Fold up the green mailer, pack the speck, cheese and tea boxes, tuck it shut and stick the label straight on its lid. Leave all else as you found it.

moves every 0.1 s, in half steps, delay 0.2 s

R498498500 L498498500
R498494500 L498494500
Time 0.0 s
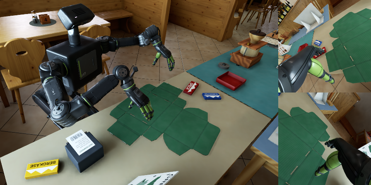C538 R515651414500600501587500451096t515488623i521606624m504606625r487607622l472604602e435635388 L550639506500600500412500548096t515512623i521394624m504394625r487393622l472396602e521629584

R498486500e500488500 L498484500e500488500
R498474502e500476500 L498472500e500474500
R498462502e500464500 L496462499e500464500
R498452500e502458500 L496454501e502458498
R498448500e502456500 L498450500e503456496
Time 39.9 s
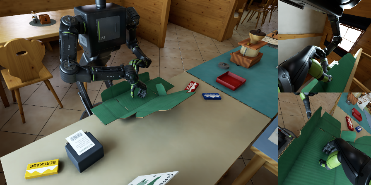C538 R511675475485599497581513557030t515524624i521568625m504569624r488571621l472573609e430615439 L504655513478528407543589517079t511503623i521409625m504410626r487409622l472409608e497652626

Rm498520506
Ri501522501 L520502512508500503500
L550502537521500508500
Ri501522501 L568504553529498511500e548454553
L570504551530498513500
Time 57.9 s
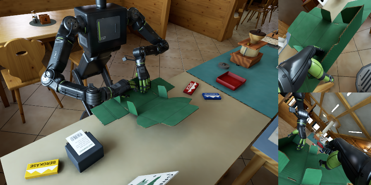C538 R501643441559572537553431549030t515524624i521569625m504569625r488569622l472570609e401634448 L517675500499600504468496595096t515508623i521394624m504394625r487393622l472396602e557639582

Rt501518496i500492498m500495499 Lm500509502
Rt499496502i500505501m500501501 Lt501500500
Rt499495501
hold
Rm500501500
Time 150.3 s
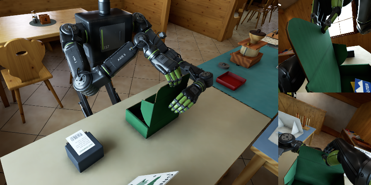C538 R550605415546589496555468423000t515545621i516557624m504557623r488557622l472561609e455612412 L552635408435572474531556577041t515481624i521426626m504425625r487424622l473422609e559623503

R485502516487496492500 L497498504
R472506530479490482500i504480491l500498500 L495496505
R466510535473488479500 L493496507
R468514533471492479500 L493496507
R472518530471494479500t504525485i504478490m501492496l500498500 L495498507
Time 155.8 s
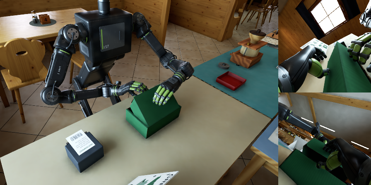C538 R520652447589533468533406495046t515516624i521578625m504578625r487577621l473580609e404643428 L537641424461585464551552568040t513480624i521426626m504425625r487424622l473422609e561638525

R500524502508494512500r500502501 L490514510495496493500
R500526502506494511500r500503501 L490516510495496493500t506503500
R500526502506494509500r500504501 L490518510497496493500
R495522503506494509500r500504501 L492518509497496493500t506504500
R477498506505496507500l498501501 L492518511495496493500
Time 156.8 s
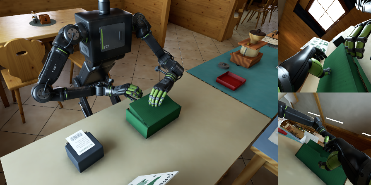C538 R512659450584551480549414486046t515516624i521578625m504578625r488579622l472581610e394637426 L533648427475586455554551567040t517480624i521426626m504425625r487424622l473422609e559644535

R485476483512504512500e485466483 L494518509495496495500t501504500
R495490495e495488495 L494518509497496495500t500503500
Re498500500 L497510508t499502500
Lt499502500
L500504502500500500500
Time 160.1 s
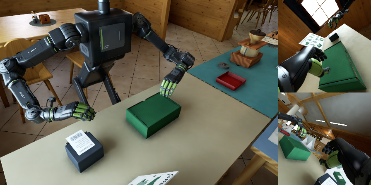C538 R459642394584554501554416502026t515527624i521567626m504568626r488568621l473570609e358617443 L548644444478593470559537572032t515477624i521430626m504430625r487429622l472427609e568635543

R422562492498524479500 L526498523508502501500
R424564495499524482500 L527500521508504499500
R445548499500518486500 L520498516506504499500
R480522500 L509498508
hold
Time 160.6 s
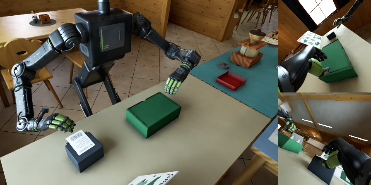C538 R435659389591536480535407492026t515527624i521567626m504568626r488568621l473570609e360632459 L556644451477595478561532573032t515477624i521430626m504430625r487429622l472427609e571632545

hold
R504500503500500500500
hold
hold
L502500502
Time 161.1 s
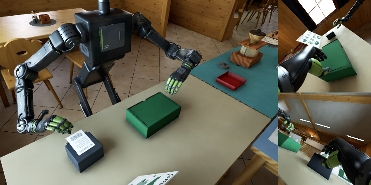C538 R434661389591534478533406492026t515527624i521567626m504568626r488568621l473570609e361634461 L556644451477595479561531573032t515477624i521430626m504430625r487429622l472427609e571631545

L504500503
hold
R500498502
hold
R502498498
R517496485
R531496471
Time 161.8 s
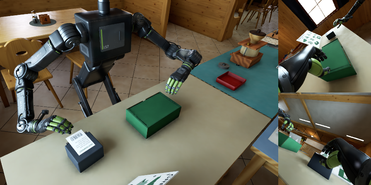C538 R434661389591534478533406492026t515527624i521567626m504568626r488568621l473570609e361634461 L557644451477595479561531573032t515477624i521430626m504430625r487429622l472427609e571631545

R536496466
R534498469
R520498481
R505496495 L499498504
hold
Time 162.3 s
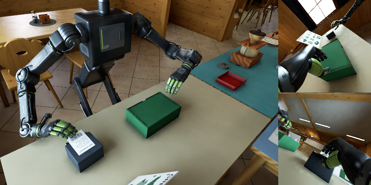C538 R441661382592534478533406492026t515527624i521567626m504568626r488568621l473570609e366637454 L557644451477595479561531573032t515477624i521430626m504430625r487429622l472427609e571631545

Rt500505500i500494500m500494500r500495500l500496500
hold
Ri500494499m500494499r500495500l500495500
Rt500504500i500493499m500494499r500495500l500496500
Rt500503500m500495500r500495500l500496500
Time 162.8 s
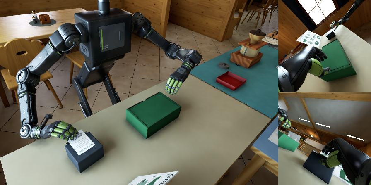C538 R441661381591534478533406492018t515530624i521563626m504564626r488565621l473567609e366637454 L557644451477595479561531573032t515477624i521430626m504430625r487429622l472427609e571631545

Rt500504500i500496500m500496500r500495500l500496500
Rt500504500i500496500m500495500r500495500l500496500
Rt500504500m500495500r500495500l500496500
Rt500504500i500496500m500495500r500495500l500496500
Rt500504500i500501500m500501500r500495500l500496500
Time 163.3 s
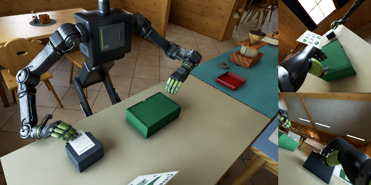C538 R441661381591534478533406492006t515535624i521556625m504556625r488557622l473561609e366637454 L557644451477595479561531573032t515477624i521430626m504430625r487429622l472427609e571631545

Rt500504500l500496500
Rt500505500r500499500l500496500
Rt501509496i500494498m500495498r500498499l500494500
Rt503523489i499485495m500491496r501495498
Rt505534479i498478490m500487494r501493497
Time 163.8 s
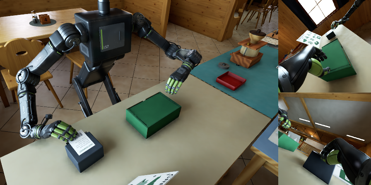C538 R441660381591534478533406492001t515540625i521556625m504556626r487553622l473555609e366637454 L557644451477595479561531573032t515477624i521430626m504430625r487429622l472427609e571631545

Rt505535478
Rt505535479i498479490
R500500502i497478489m502489494
R499488504r501494497
R497474504i498478489
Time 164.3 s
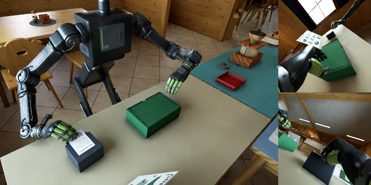C538 R441660381592533478532406492000t516543623i522554625m502553625r488552622l473550609e366637453 L557644451477595479561531573032t515477624i521430626m504430625r487429622l472427609e571631545

R493458507
R488444512t504533480m502489494r500499500
R482428521t504532481i498477488r500500501
R485420528500502498500
R522438536500504490500m499488494r500498499
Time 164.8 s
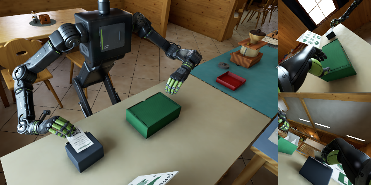C538 R440654382591534478533406492000t516545622i521554625m503553625r488546619l473550609e361632455 L557644451477595479561531573032t515477624i521430626m504430625r487429622l472427609e571631545

R561462545501504480500
R585480549502506476500
R591490548500506476500
R591494550500506476500
R590494552502506478500
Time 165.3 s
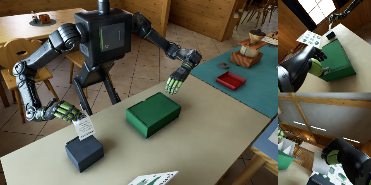C538 R447639391594526476524403490000t515545622i520554625m504553625r488545619l473550609e360634465 L557644451477595479561531573032t515477624i521430626m504430625r487429622l472427609e571631545

R592494553501504480500
R591496550499504482500
R591498550500504486500t504531482
R591498550499502492500e570544529
R589496550e565534522
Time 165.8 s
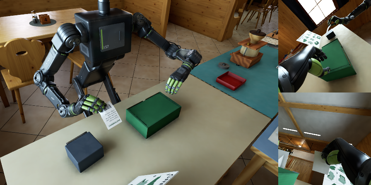C538 R472637404595506471503401488000t515545622i520554625m504553625r488545619l473550609e377652474 L557644451477595479561531573032t515477624i521430626m504430625r487429622l472427609e571631545

R587498550498498502500
R587502550497496506500
R587504550496496510500
R587504548495494515500t504530482i499476487
R585506547495492519500
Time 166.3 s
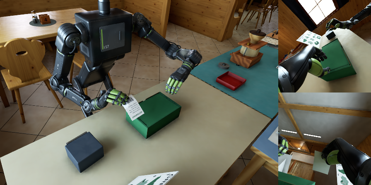C538 R496637418595502470498401489000t515545622i520554625m504553625r488545619l473550609e394661479 L557644451477595479561531573032t515477624i521430626m504430625r487429622l472427609e571631545

R585508547494492523500
R578510544494492525500
R544506526
R509502508499498506500
hold
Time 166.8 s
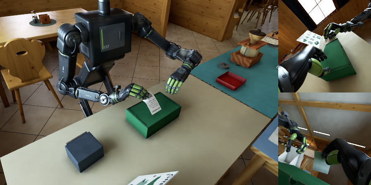C538 R523640432595518476517402494000t515545622i520554625m504553625r488545619l473550609e405664473 L557644451477595479561531573032t515477624i521430626m504430625r487429622l472427609e571631545

hold
R498500500
Rt504530483m501487493
L498498500
hold
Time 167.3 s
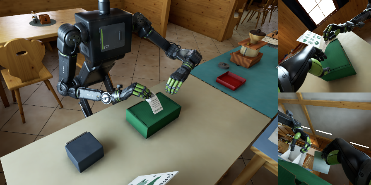C538 R524640433595520476520402495000t515545622i520554625m504553625r488545619l473550609e406664472 L557644451477595479561531573032t515477624i521430626m504430625r487429622l472427609e571631545

hold
R498502498509506495500 L492500486510498492500
R499506496516512493500 L490502474519498485500
R499510496520514491500 L489504470523498482500
R501508496518512491500t503529484i499475487m504487493 L489506470524496480500
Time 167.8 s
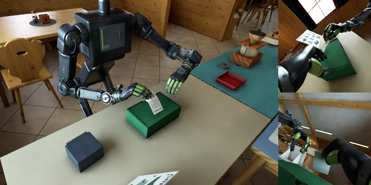C538 R525640432595520476519402494000t515545622i520554625m501552625r488545619l473550609e407664474 L557644451478595480561530573032t515477624i521430626m504430625r487429622l472427609e572631544

R500504498511508494500 L489506470522496479500
L489506470522498479500
L489506470522498479500
L489504472519498483500
L491502482512498490500
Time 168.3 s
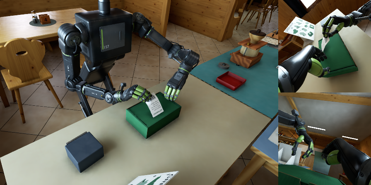C538 R525643431593518469511403479000t515544623i520553625m502552625r488545619l473550609e412665486 L555647443497600503562500578032t515477624i521430626m504430625r487429622l472427609e572624528

R498498502
hold
hold
hold
hold
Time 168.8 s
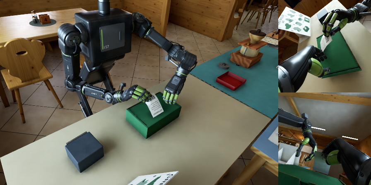C538 R525643431594518469511403479000t515544623i520553625m502552625r488545619l473550609e412665486 L554648439505599512560487579032t515477624i521430626m504430625r487429622l472427609e571621520

hold
R498496500t502529484i499475486m503486492
hold
hold
Rm497489494
hold
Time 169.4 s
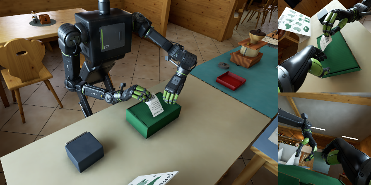C538 R525642431594518469511403479000t515544623i521553625m508553625r488545619l473550609e412665485 L554648439505599512560487579032t515477624i521430626m504430625r487429622l472427609e571621520

R498502502500502498500
R499508504505506497500t504529484m502486492
R497512506504506499500
R492514509504504503500m504485491
R490516510506502503500
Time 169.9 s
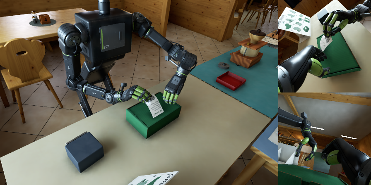C538 R525644431593517467510403476000t514544623i520553625m501553625r488545619l473550609e413665488 L554648439505599512560487579032t515477624i521430626m504430625r487429622l472427609e571621520

R490518510506500503500
R490518508505500505500
R492516509
R495516507504500503500
R495516507505500505500
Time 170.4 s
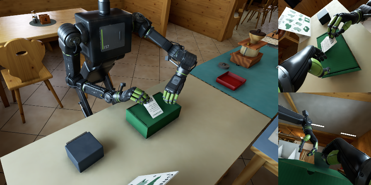C538 R523649434592522467513405472000t514544623i521553625m503553625r488545619l473550609e411664493 L554648439505599512560487579032t515477624i521430626m504430625r487429622l472427609e571621520

R495512505
R495504503502500500500
Rt503528485i498475486m502486491
hold
hold
